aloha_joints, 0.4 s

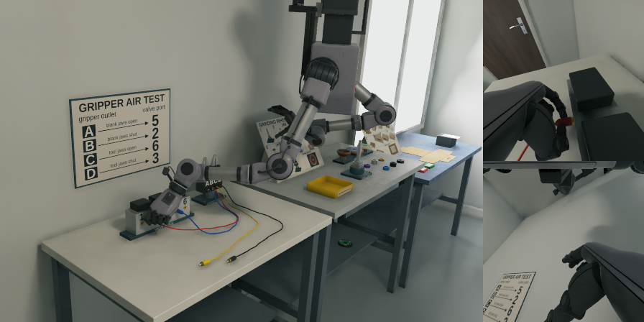R joints -60 6 139 156 -42 -135, 225 -74 305, 82 54 -17, 27 -11 96, 96, tips 15 -12 123, 26 105 124, 5 106 125, -16 106 122, -40 102 103. L joints 14 21 72 -7 -61 83, 547 510 43, 30 -16 -94, -27 -96 8, 0, tips 12 -36 107, 22 -56 110, 5 -44 63, -12 -43 56, -28 -41 51. Torso joints 577. Base. Camera -11 1888 746, 18 -94 -30, -98 -20 5
[0.244, 0.363, 1.256, -0.121, -1.057, 1.447, 0.00, 0.012, -0.036, 0.107, 0.022, -0.056, 0.110, 0.005, -0.044, 0.063, -0.012, -0.043, 0.056, -0.028, -0.041, 0.051, -1.049, 0.099, 2.425, 2.721, -0.735, -2.364, 1.00, 0.015, -0.012, 0.123, 0.026, 0.105, 0.124, 0.005, 0.106, 0.125, -0.016, 0.106, 0.122, -0.040, 0.102, 0.103, 0.577, 0.000, 0.000, 0.000]

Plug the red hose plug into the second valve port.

[0.240, 0.367, 1.269, -0.117, -1.065, 1.444, 0.01, 0.012, -0.034, 0.107, 0.022, -0.057, 0.110, 0.005, -0.045, 0.063, -0.012, -0.043, 0.056, -0.028, -0.041, 0.051, -1.050, 0.098, 2.425, 2.720, -0.736, -2.363, 1.00, 0.015, -0.012, 0.123, 0.026, 0.105, 0.124, 0.005, 0.106, 0.125, -0.016, 0.106, 0.122, -0.040, 0.102, 0.103, 0.577, 0.000, 0.000, 0.001]
